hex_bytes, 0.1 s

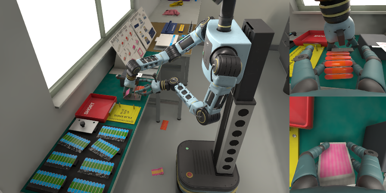R -140 842 1175, -24 95 21, 12 -19 97, 39, tips 19 -27 131, 19 28 131, -19 29 131, -19 -30 131. L -56 792 1139, -96 23 17, 18 1 98, 112, tips 19 66 131, 19 -66 131, -19 -24 131, -19 33 132. Base. Camera 1675, -2 60 80, 100 3 0

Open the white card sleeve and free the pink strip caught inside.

800800800800800800A258008008008008008008008008008008008007C38098108097C27F6000800800800800800800800800800800800800800800800
